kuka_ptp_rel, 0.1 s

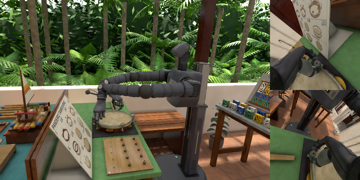R joints 88 5 -93 45 124 -105 -117, 547 -28 70, 0 0 -100, -94 33 0, 25, tips 15 27 124, 23 67 125, 6 66 126, -10 40 66, -21 39 60. L joints 90 11 -96 48 60 -100 113, 694 201 71, 0 0 -100, -21 -98 0, 25, tips 15 -27 124, 24 -67 125, 6 -67 125, -10 -40 66, -21 -39 60. Torso joints 602. Base. Camera 652 1300 581, -17 -95 -26, -99 17 4

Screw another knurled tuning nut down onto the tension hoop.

R: PTP_REL {A1 -0.01, A2 -0.05, A3 -0.01, A4 -0.09, A5 -0.01, A6 -0.02, A7 -0.03}
R: GRIP(21.1)
R: SET_thumb({thumb_x 0.0, thumb_y -1.1, thumb_z -0.4})
R: SET_index({index_x 0.0, index_y 1.9, index_z 0.1})
R: SET_middle({middle_x 0.0, middle_y 1.8, middle_z -0.4})
L: PTP_REL {A1 -0.01, A2 -0.01, A3 0.00, A4 -0.05, A5 0.00, A6 0.03, A7 -0.03}
L: GRIP(13.2)
L: SET_thumb({thumb_x 0.0, thumb_y 2.0, thumb_z -0.3})
L: SET_index({index_x -0.5, index_y -3.3, index_z 0.1})
L: SET_middle({middle_x 0.0, middle_y -3.1, middle_z 0.1})
